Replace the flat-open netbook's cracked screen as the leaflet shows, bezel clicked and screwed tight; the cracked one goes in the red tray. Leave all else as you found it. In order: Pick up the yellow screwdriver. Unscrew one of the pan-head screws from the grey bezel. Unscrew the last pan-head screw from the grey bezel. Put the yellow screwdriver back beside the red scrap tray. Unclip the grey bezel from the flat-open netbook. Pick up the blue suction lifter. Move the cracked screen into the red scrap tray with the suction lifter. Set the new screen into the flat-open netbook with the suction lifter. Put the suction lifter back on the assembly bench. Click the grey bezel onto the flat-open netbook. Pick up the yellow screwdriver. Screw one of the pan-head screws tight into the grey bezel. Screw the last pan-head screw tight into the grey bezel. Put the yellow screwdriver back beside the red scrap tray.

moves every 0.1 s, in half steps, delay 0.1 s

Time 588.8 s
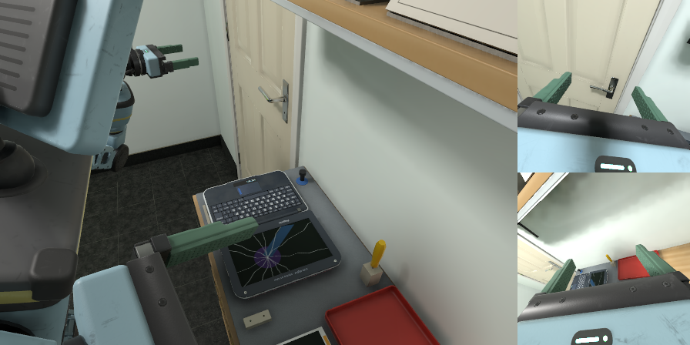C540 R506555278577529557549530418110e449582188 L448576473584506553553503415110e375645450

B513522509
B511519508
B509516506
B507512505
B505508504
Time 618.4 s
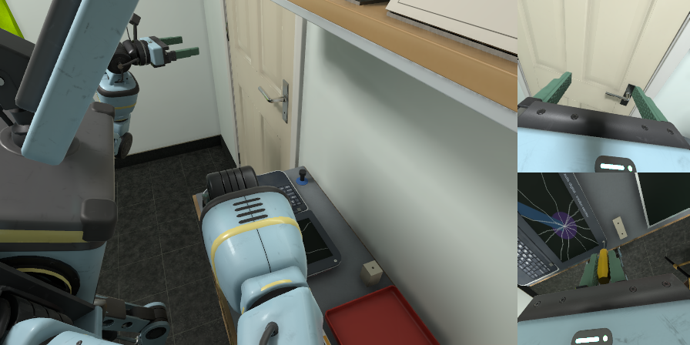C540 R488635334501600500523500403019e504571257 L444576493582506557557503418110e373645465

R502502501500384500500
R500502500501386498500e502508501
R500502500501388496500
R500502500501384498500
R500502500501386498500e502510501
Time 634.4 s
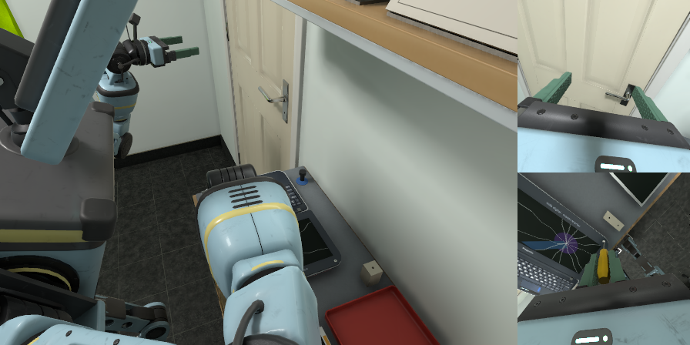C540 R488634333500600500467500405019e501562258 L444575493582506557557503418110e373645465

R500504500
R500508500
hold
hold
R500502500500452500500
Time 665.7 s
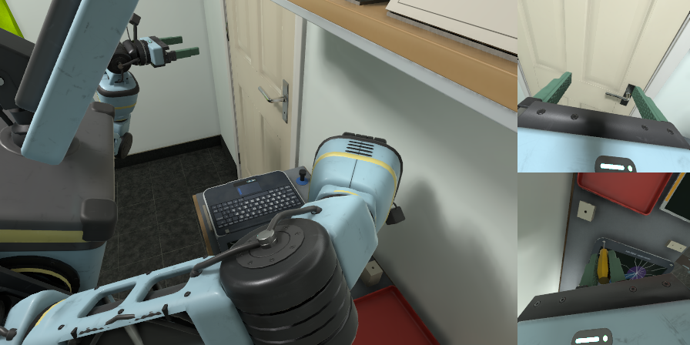C540 R538634352500600500433500426019e505561283 L444575493582506557557503418110e373645465

R498502499500522500500
R500500500500504500500
hold
hold
hold
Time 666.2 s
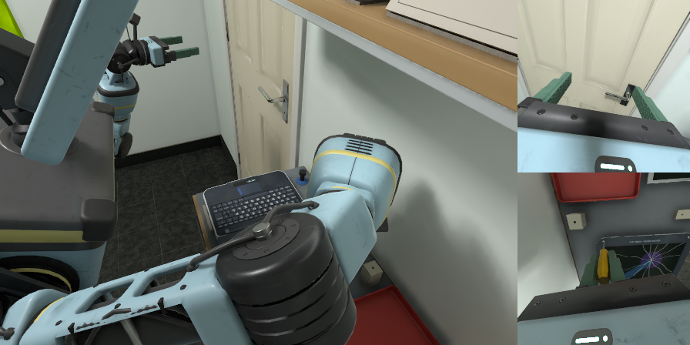C540 R538634352500600500414500448019e504560284 L444575493582506557557503418110e373645465

hold
R502504501
R502508501
R500506500
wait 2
R500502500500452500500
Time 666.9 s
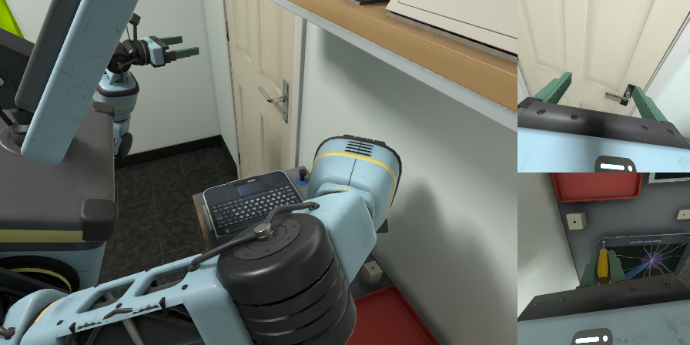C540 R538635352500600500415500448019e505560284 L444575493582506557557503418110e373645465

R502502501499404497500e504512495
R502502501501388498500
R502502501501384498500
R504502501501384498500
R504502501501386498500e504514495
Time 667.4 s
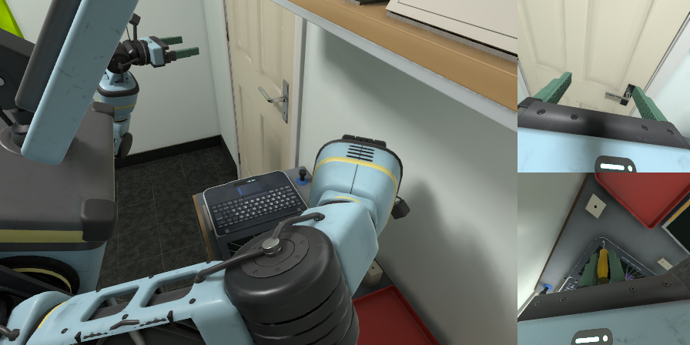C540 R538635352500600500477500403019e506564283 L444575493582506557557503418110e373645465

R502502501501386496500
R502502501501386496500
R504502501501386496500
R503502503501386498500
R501502503501386496500e504512500
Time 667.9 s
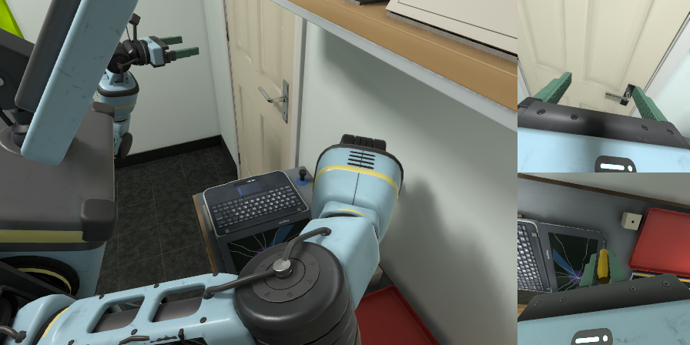C540 R538635353499600500576500434019e507569282 L444575493582506557557503418110e373645465

R501502503501386496500
R501502503501386496500
R501502503501384498500e501510496
R500502500501384498500
R500502500503386499500
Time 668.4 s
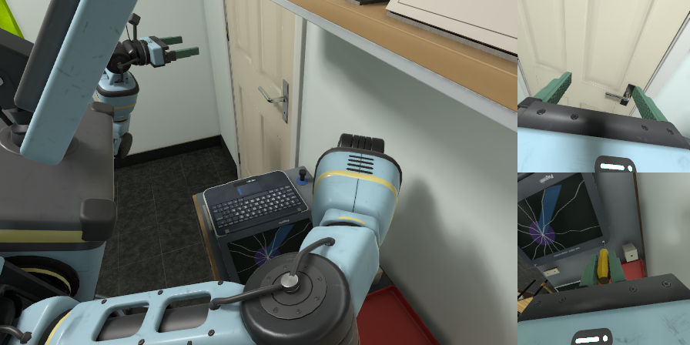C540 R538635353500600499593501537019e508572282 L444575493582506557557503418110e373645465

R500502500503386499500
R500502500501384498500e501508496
R498502499501384498500
R498502499501386498500
R500502500501386498500
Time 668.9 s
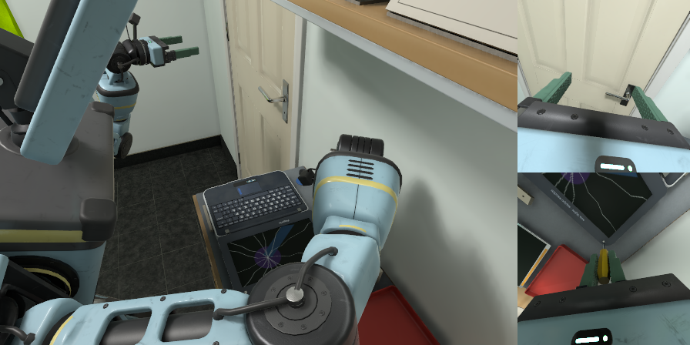C540 R538635353500600500510500599019e509575280 L444575493582506557557503418110e373645465

R500502500500394500500e501506498
R500494500500440500500
R498488499500494500500
R499488502500550500500
R499496502499592502500
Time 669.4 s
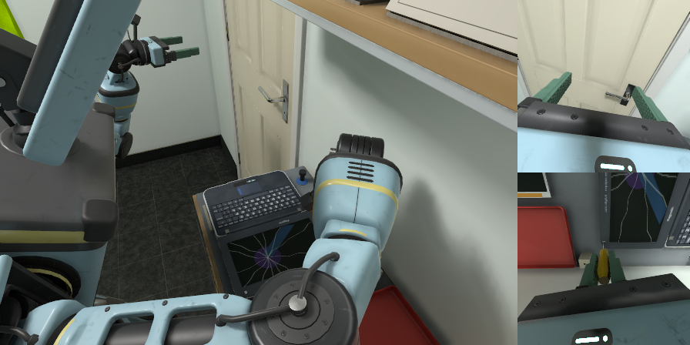C540 R538634353500600500446500584019e509576280 L444575493582506557557503418110e373645465

R501500503501610503500
R501500503501614503500e499488504
R502498501499614502500
R502498501499614502500
R502502501499614502500
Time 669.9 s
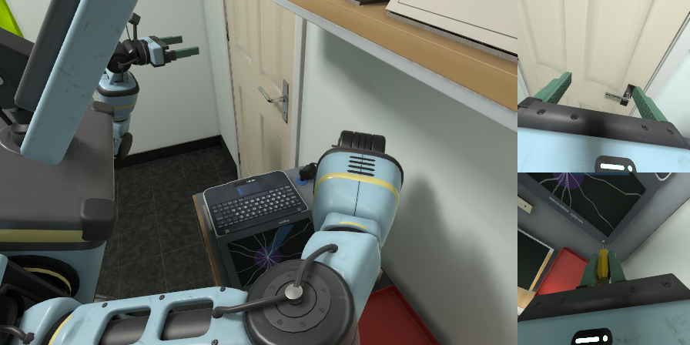C540 R538633353500600500540500592019e509573281 L444575493582506557557503418110e373645465

R502500501500614500500e495482502
R502498501500614500500
R500498500502612501500
R503498499501614503500
R501500498501614503500
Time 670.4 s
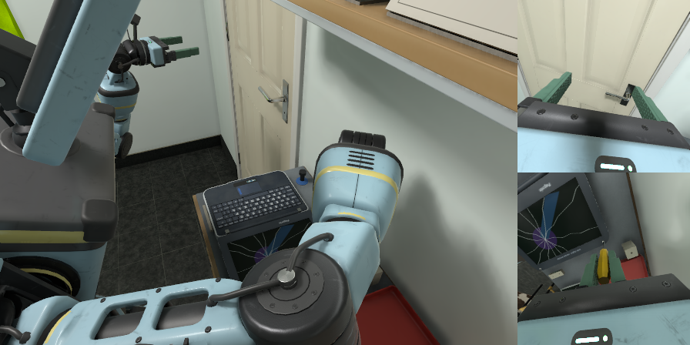C540 R538633353500600500600500508019e508570281 L444575493582506557557503418110e373645465

R501500498499612502500e496484505
R501500498499612502500
R500500500499614502500
R500500500499614502500e493480506
R501500498499612502500
